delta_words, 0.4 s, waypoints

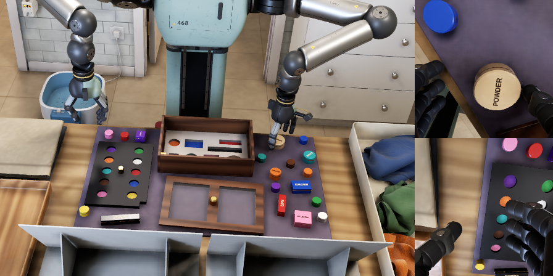R -299 1136 1406, 1 100 -1, 98 -1 18, 50, tips 0 -35 145, 23 33 146, 0 33 146, -23 33 146. L 312 1277 1517, 0 100 1, -49 1 -87, 90, tips 0 55 146, 23 -53 147, 0 -53 147, -23 -53 147. Base. Camera 1314, 4 65 76, 100 -6 0

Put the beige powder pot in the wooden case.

R right 0 open 1t500500500i500500500m500500500r500500500 L right 0 tipaway 0 close 27t500495499i500523500m500523500r500523500 B500500500
